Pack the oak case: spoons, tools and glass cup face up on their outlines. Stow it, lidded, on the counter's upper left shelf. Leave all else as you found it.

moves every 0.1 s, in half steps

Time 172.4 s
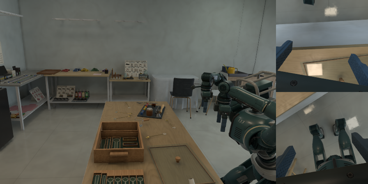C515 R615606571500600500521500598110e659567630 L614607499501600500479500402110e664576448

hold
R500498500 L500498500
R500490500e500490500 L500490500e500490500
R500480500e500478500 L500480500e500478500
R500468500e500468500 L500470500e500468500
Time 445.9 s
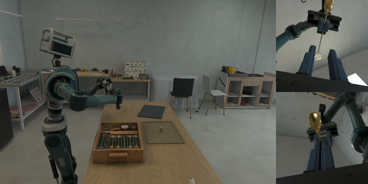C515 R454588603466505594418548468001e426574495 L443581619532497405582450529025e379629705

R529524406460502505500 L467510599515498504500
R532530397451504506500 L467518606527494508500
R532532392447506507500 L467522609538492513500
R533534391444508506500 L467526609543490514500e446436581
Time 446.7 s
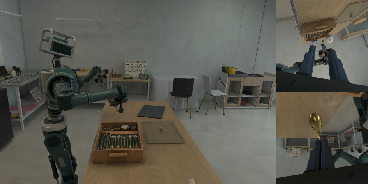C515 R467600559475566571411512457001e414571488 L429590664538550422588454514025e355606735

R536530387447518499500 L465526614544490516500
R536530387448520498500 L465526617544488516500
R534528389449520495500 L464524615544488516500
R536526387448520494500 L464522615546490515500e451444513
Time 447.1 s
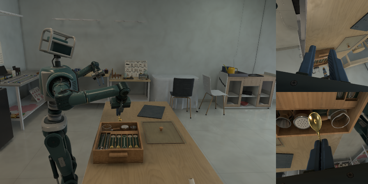C515 R475607535485588545405499469001e413570487 L422596688536576446592461507025e342592741

R537526386448520494500 L465522617546490515500
R537526386451522492500 L465524617544490516500
R536528387452522489500 L463522618544490516500
R532536397456520488500 L463518614543490514500
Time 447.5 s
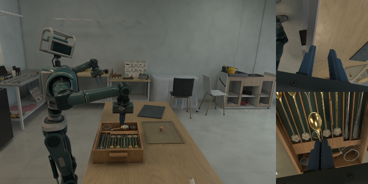C515 R482612511495599514401497487001e412570487 L414600712530592475595470502025e332580743

R526548420465516490500 L467516601539490512500
R516552448476510492500 L473514583531492511500
R508542476 L483510557522494507500
R503526493 L491504530512496504500
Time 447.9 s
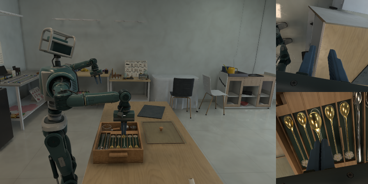C515 R485621502500600500400500493001e412570487 L409603727525597495597475502025e325571742

L496502512507498503500
R501502502
L500500500
hold
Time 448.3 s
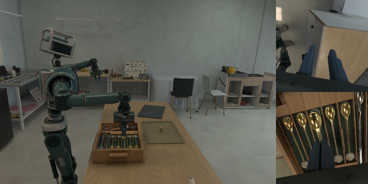C515 R485622502500600500400500493001e412570487 L409603728524597497597476502025e325572742

hold
hold
hold
R501500502
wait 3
R503508501
R504518502499502498500
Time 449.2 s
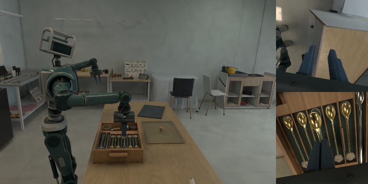C515 R485623502500600500400500493001e412570487 L409603728524597497597476502025e325572742

R504534502
R501544502500500500500
R500540500
R500526500
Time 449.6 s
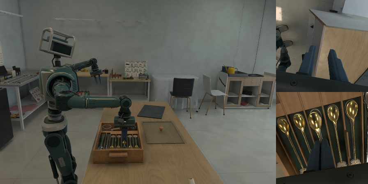C515 R486630502500600500400500494001e412571487 L409603728524597497597476502025e325572742

R500512500
R500504500
hold
hold
R500506500
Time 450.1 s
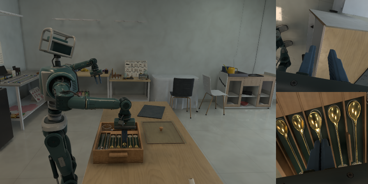C515 R486632502500600500400500494001e412571487 L409603728524597497597476502025e325572742

R500510500
R500514500
R500512500500500500510
R501506502500500500508
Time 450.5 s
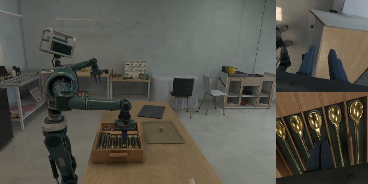C515 R486635502500600500400500494005e413571487 L409603728524597497597476502025e325572742

R503502501
R502500499500500500497
R500498500
R500488500500500500507
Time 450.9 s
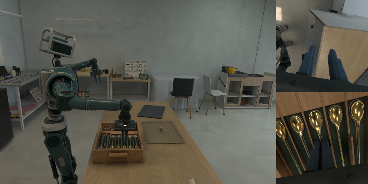C515 R486635502500600500400500494002e413571487 L409603728524597497597476502025e325572742

R501470502
R506444506500504500500
R514424514503512501500
R533420536507524500500
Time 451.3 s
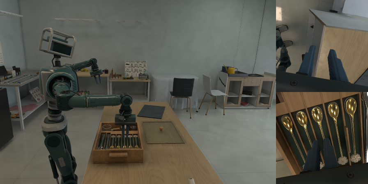C515 R487624504500600501400500497009e414571488 L409603728524597497597476502025e325572742

R550428558511538498540
R567450576513550498540
R575472584515558497540
R580488588516560494540
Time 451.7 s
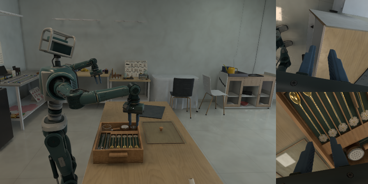C515 R500613518503599510405500530036e427571495 L409603728524597497597476502025e325572742

R583494589515562490540e558498543
R582494587514562488540e553496544
R583494584514562488536e553498547
R583494584513560487500e549500552
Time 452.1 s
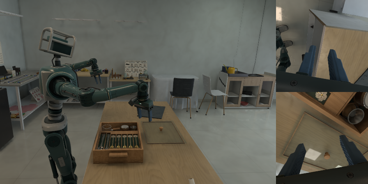C515 R517611537515597516427500569072e438570505 L409603728524597497597476502025e325571742

R584494583509560484500e548498557
R585494585508562483500e548496564
R583494582508560483500
R579494575506556484500
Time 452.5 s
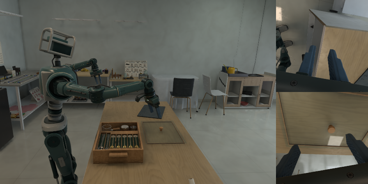C515 R535610554532594512464500593090e449570519 L409603728524597497597476502025e325572742

R569494564504550485500
R551496548501538487500
R532496529501524490500
R515498512
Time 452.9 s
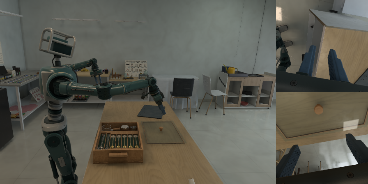C515 R546609565541591504491500600090e455569532 L409603728524597497597476502025e325572742

hold
hold
hold
R496510501500502500460
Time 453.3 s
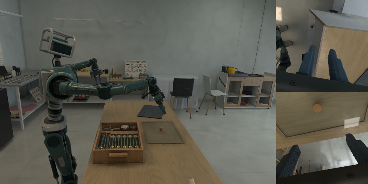C515 R546609565542591503492500600090e455569532 L409603728524597497597476502025e325572742

R493524500500502500460
R494546499500502500460
R497564499500500500468
R500574500
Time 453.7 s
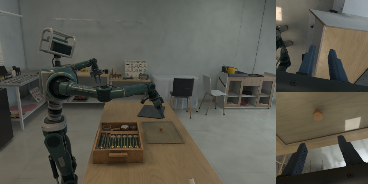C515 R546620565542590503493500600056e455573531 L409603728524597497597476502025e325572742

R500576500
R500576500
R498574501
R498564501
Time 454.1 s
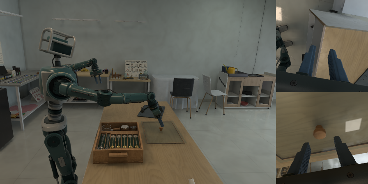C515 R546635565542591503493500600046e455579531 L409603728524597497597476502025e325572742

R500548500
R500532500
R500524500
R500512500
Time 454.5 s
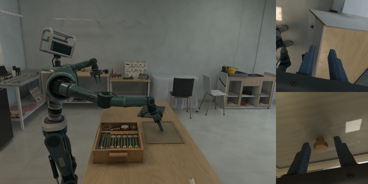C515 R546642565542590503493500600046e454583533 L409603728524597497597476502025e325572742

hold
hold
R499500498500500500469
hold
hold
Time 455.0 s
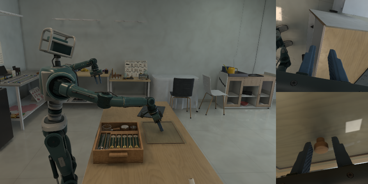C515 R546642565543590503493500600034e454583532 L409603728524597497597476502025e325572742

hold
hold
hold
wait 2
R501488502 L505496489498500501540
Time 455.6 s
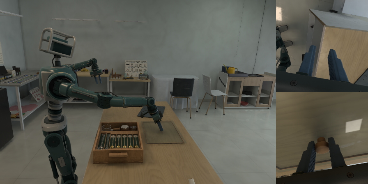C515 R546642565543590503493500600025e454583532 L409603728524597497597476502025e325572742

R501472502 L509488474498500501540
R501440502 L517478453496498501540e567554506
R499414498 L523468434492496503540e584538507
R497396495 L530460415491496504540e603516504
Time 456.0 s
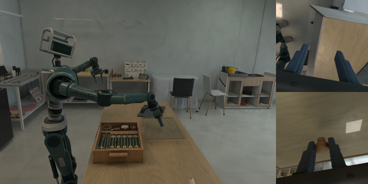C515 R545632565542591503493500600025e454579531 L412598719523597494597477504056e337581743

R489394491 L536454406492498506540e607492501
R465410473 L537452404492498506540e603472496
R438432457 L537450401491496504535e597458491
R417464440 L536450399489496502500e593452484
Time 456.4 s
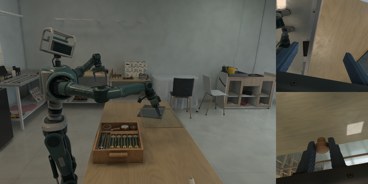C515 R538613560543590503493500600025e450571521 L420589699519598489598482507092e360577742

R409486436501500502500 L536452402489496502500
R405502433 L537452404489496505500e574432475
R406500435 L537452404489498505500e559410470
R405500436 L537450404491498504500e553408465
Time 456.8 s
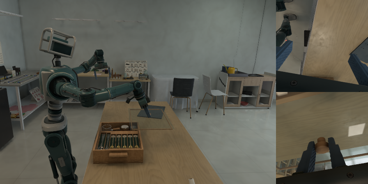C515 R520612547542591503493500600025e435571502 L428579679516597483598486511109e376563737

R404498434 L536450402489496502500e552414456
R406500435 L537452404489496502500e551424450
R405500433 L537452404489496502500e558442442
R405500433 L536450402491498504500e562454435
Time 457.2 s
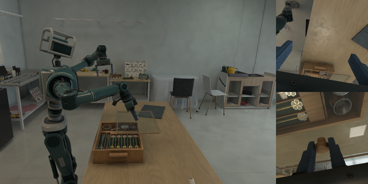C515 R500611533543590503493500600025e415570488 L436568658514596477598489515109e388547726

R408500434 L536450402489498505500
R414500439 L538452402489496502500
R424498447e407500480 L537452404489496502500
R446500462 L537452404489496502500
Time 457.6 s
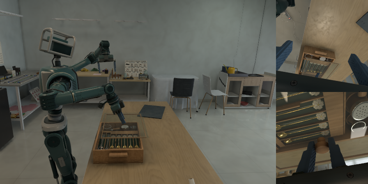C515 R482612520542590503493500600025e394569482 L444558638512595471598493518109e400539710

R467500476 L537452404491496504500
R485500488 L537452404491496504500
R495498496500502500500 L537454404489496502500
L534456410489498502500
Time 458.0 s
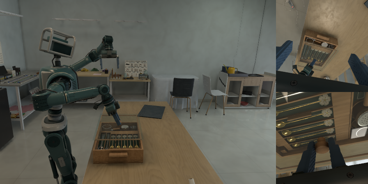C515 R478612517542591503493500600025e388569481 L452548617510593465598498521109e407532691

R498498501500500500500 L530460422491498501500
L521472445494498502500
L514482467496498501500
L506492487
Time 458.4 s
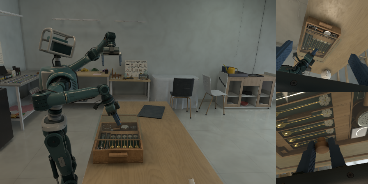C515 R478612517542591503493500600025e388569481 L456542605508592461598500522109e409529676

hold
hold
hold
R503508498
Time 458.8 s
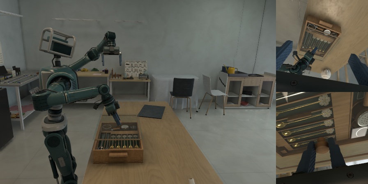C515 R478612517542591503493500600025e388569481 L457542604509592461598500522109e409529675

R505522497499500498500
R503538498
R499544498
R497536499
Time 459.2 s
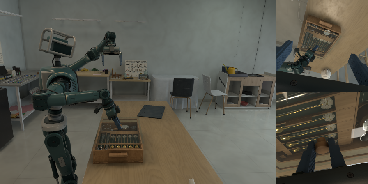C515 R479619516543590502494501600025e388569481 L457542604509592461598500522109e409529675

R498524501
R498516501
R498514501
R500510500
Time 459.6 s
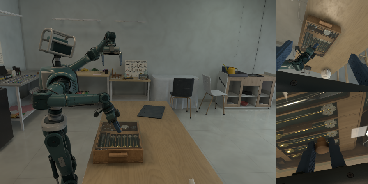C515 R479623516543590502494501600025e388568481 L457542604509592461598500522109e409529675

R500510500
hold
R500510500501500502500 L503500498
hold
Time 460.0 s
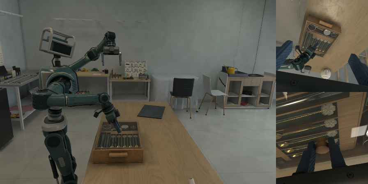C515 R479623516544590502494501600025e388568481 L456541604509592461598500522109e409529675

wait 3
R500508500
R500506500
R501504502
R502504499
hold
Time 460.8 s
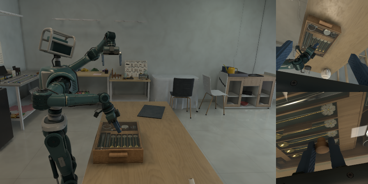C515 R479623516543590502494501600025e388568481 L456541604509592461598500522109e409529675

R499504498
R498504497
R496504498
R497504499
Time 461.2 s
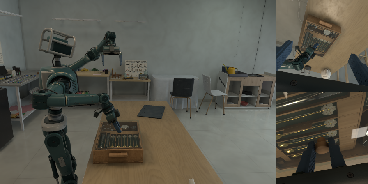C515 R479623516544590503493500600025e388568481 L457541604509592461598500522109e409528675

R496504501
R497504502
R498504504
R501498502
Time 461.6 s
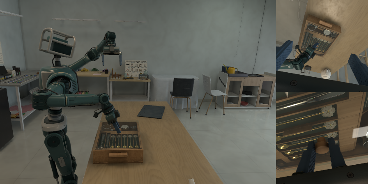C515 R478624516543590503494500600025e388568481 L457542604509592461598500522109e409529675

R500498500
R499500498500498500500
R499502498503498501500
R498504501
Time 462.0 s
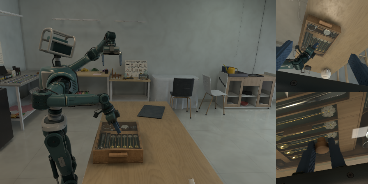C515 R478624516543590504493499600025e388568481 L457541604509592461598500522109e409528675

R498506501503500501500
hold
hold
R498506501502500503500
hold
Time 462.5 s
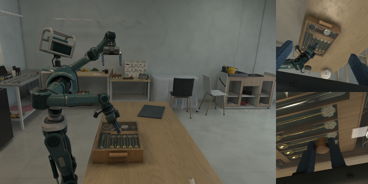C515 R478624516543590504493499600025e387568481 L457541604509592461598500522109e409528675

R498504501499500503500
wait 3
R500504500
hold
R499504498
hold
R496504498
R497504499
R496504501
R497504502
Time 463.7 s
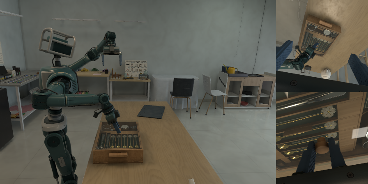C515 R478624516542591504493499600025e388568481 L457541604509592461598500522109e409528675

R499504503
hold
R501502504
R503504505
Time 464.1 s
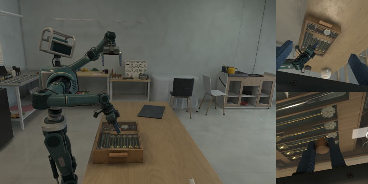C515 R478624517542591504493499600025e388568481 L456541604509592461598500522109e409528675

hold
R504504499
R505502497
R504502495
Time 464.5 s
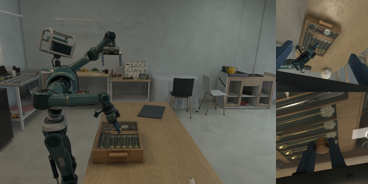C515 R478624517542591504493499600025e389568481 L456541604509592461598500522109e409528675

R504502492
R503504493
R502504492
R500502493
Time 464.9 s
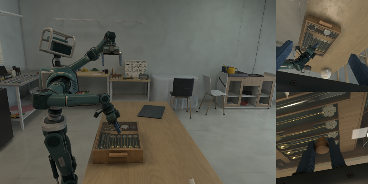C515 R478625516542591503493500600025e388568481 L457541604509592461598500522109e409528675

R498502497
R500500500
R502500499
R502502499
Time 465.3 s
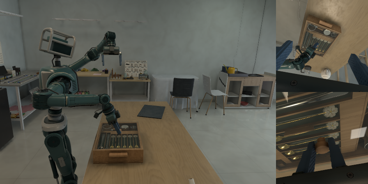C515 R478625516542591503493500600025e388568481 L457541604509592461598500522109e409528675

R500502500501498502500
R500504500
hold
R500506500
hold
R498504501500500500500
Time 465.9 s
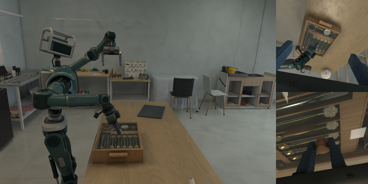C515 R479625516541591503492500600025e389568481 L456541604509592461598500522109e409528675

hold
R498504501499500503500
R500498500500500500500
hold
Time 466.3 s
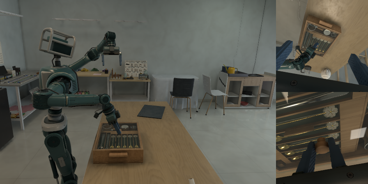C515 R478625516541591503492500600025e388568481 L457542604509592461598500522109e409529675

hold
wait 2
R500498500500500500513 L500502500
R500500500 L500506500500506500500
R500498500 L503514501503516501500
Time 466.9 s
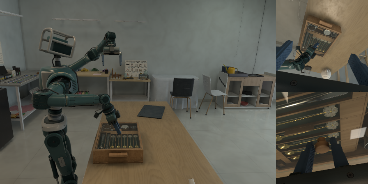C515 R479625516541591503492500600036e388568481 L457542604508592461598500521109e409529675

R500490500 L506526501506530501500
R501476502500498500500 L510540501510544501500
R507454503500490500500 L513552501512558499500
R514438507499480503500 L514562503512570497500
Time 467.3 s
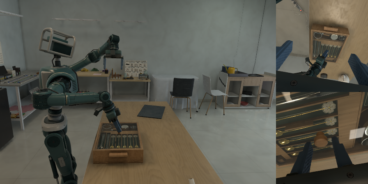C515 R479620516541591504490500599038e388568481 L458549604497594466600500491109e412533669

R529444514499458506500 L515566504514574496500e510520450
R540464521497440509540 L518564505514574493500
R547484524495430511540 L519564504513576491500
R547496524495426511540 L521566503511576491500
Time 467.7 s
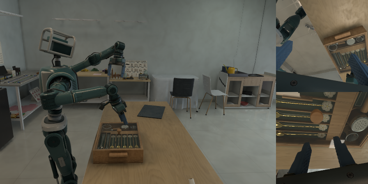C515 R486611520532593517453500588049e400569483 L462563605485597480580500440109e414538659

R546504522494426509540 L519562504509572489500
R542506520493430507540 L515542504506550491500e499508481
R526504514495456503540 L507516503e497494495
R508500504497484499534 L501500502501504497500
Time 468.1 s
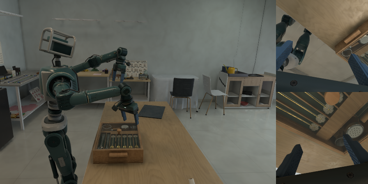C515 R495612524517596524419499558085e414570488 L465572606485598490554500416109e415540654

R499498498499498498500
hold
hold
hold
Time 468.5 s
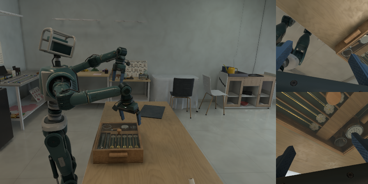C515 R494612524517596524418500557110e414570488 L465572606485598490554500416109e415540654

hold
R499502498
hold
hold
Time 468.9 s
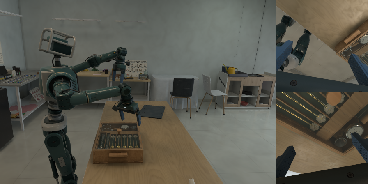C515 R494612524517596524418500558110e414570488 L465572606485598490554499416109e415540654

hold
B500500499
B501499491
B501497475
B502496458
